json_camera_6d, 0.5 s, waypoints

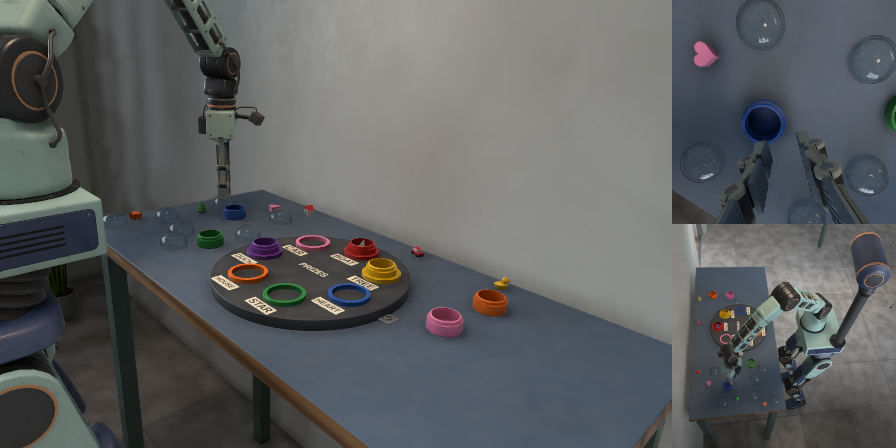R -260 -83 1226, -4 94 33, 12 33 -94, 29. Base. Camera 412, 4 -94 -33
{"arm": {"position": [-0.260, -0.083, 1.226], "rotation": [0.992, -0.003, 0.123, 0.117, 0.329, -0.937], "gripper": 0.029}, "base": [0.000, 0.000, 0.000]}

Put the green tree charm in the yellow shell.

{"arm": {"position": [-0.327, -0.090, 1.275], "rotation": [0.937, -0.077, 0.340, 0.346, 0.324, -0.881], "gripper": 0.029}, "base": [0.000, 0.000, 0.000]}
